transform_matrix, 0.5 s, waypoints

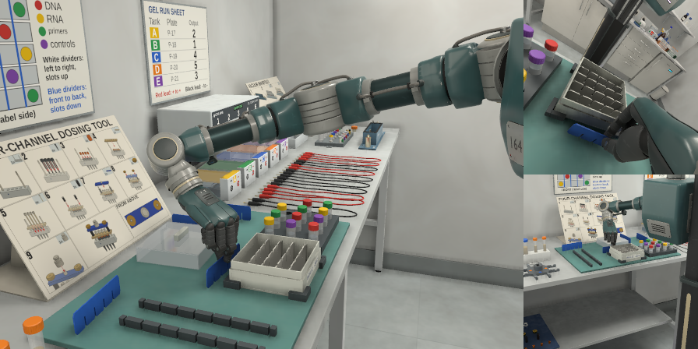R 547 -173 48, -6 3 -100, -85 52 7, 0, tips 15 41 124, 17 52 126, 6 44 71, -10 40 64, -21 39 57. Camera 420 603 439, 6 -96 -28, -100 -6 -2
matrix: -0.525 -0.848 -0.064 0.547 -0.851 0.524 0.031 -0.173 0.007 0.071 -0.997 0.048; gripper: 0.000; thumb: 0.015 0.041 0.124; index: 0.017 0.052 0.126; middle: 0.006 0.044 0.071; ring: -0.010 0.040 0.064; little: -0.021 0.039 0.057

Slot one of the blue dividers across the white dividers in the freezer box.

matrix: -0.526 -0.848 -0.064 0.547 -0.851 0.525 0.031 -0.173 0.007 0.071 -0.997 0.062; thumb: 0.016 0.053 0.120; index: 0.019 0.040 0.121; middle: 0.006 0.044 0.066; ring: -0.010 0.040 0.059; little: -0.021 0.039 0.053
